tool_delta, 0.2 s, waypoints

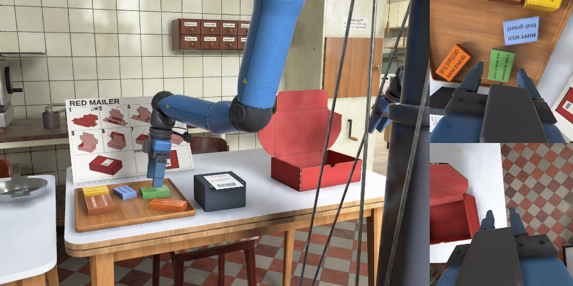R 563 244 1334, -22 85 48, 91 0 41, 36. L -180 348 1088, -16 99 -6, -34 0 94, 76. Base. Camera 1165, 0 22 98, 100 0 0

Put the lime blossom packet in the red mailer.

R500500500 L498500524500500501500 B500500500
